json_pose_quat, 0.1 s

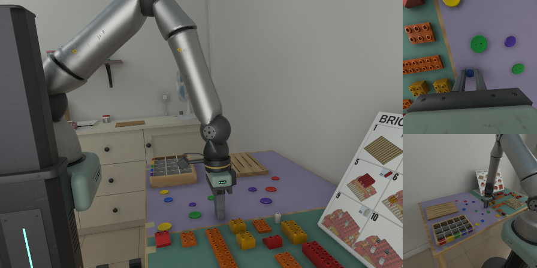R -83 -418 15, 0 0 -100, 100 -7 0, 20. Base. Camera -727 -252 369, 96 -19 -21, -21 -98 -6
{"arm": {"position": [-0.083, -0.418, 0.015], "rotation": [0.002, 0.730, 0.683, 0.000], "gripper": 0.020}, "base": [0.000, 0.000, 0.000]}

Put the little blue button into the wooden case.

{"arm": {"position": [-0.080, -0.417, 0.039], "rotation": [0.002, 0.731, 0.683, 0.000], "gripper": 0.014}}
